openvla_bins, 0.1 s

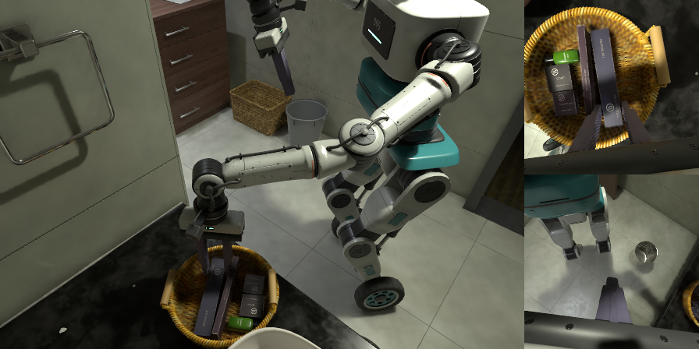R 72 -224 937, 32 77 56, -26 64 -73, 0. L -105 220 827, -1 82 57, -99 -7 8, 40. Camera 746, 0 -75 -66

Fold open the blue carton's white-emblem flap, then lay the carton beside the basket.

128 128 128 128 128 128 0 128 130 129 128 128 128 80
